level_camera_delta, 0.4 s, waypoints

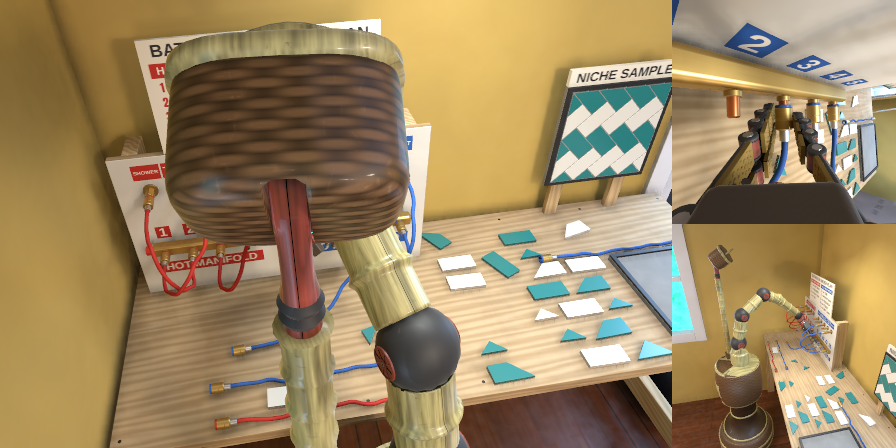R -1 885 1062, 58 65 48, 70 -71 12, 22. Base. Camera 1057, -2 62 78, 100 3 0

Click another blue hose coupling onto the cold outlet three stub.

R498499514501499500480 B500500500
